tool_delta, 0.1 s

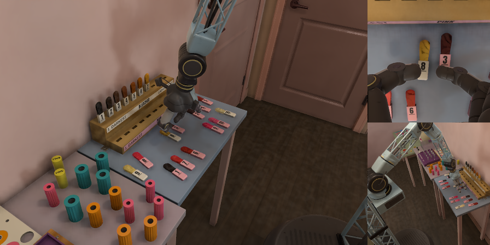R -10 613 805, -19 97 16, 57 -3 82, 23, tips 0 -24 158, 30 123 159, 0 22 160, -30 124 157. Camera 1464, 3 60 80, 100 -5 0

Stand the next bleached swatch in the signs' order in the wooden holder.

R498493512499482501499t500500500i500502498m500500500r500501499
